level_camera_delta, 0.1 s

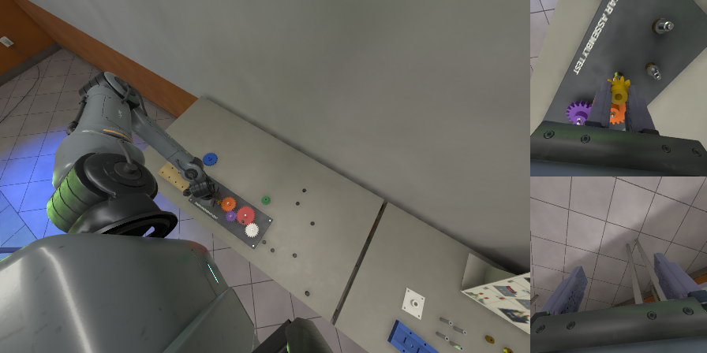R 145 833 -495, 0 100 0, -59 0 81, 94. L -241 846 204, 0 100 0, 18 0 98, 23. Base. Head 54 69. Camera 929, 0 93 36, 100 0 0

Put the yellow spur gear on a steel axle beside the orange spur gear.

R500500500 L500505500500500500477 B500500500 E499500
